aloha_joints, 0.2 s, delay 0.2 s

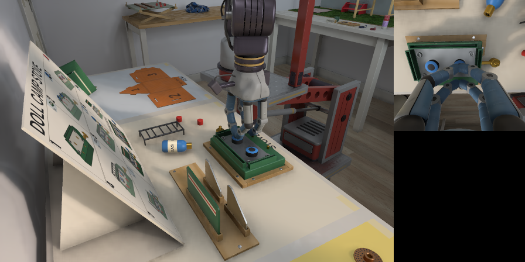R joints -50 24 123 -1 32 149, 594 341 54, 1 -1 -100, -13 -99 0, 0, tips 18 -5 146, 18 5 146, -18 5 147, -18 -6 147. Torso joints 329. Base. Camera 985 760 393, -46 -73 -51, -84 55 -4
[-0.878, 0.422, 2.153, -0.020, 0.565, 2.597, 0.00, 0.018, -0.005, 0.146, 0.018, 0.005, 0.146, -0.018, 0.005, 0.147, -0.018, -0.006, 0.147, 0.329, 0.000, 0.000, 0.000]

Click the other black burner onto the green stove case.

[-0.872, 0.455, 2.157, -0.002, 0.534, 2.575, 0.00, 0.018, 0.016, 0.134, 0.018, -0.027, 0.126, -0.018, -0.027, 0.126, -0.018, 0.027, 0.126, 0.329, 0.000, 0.000, 0.000]
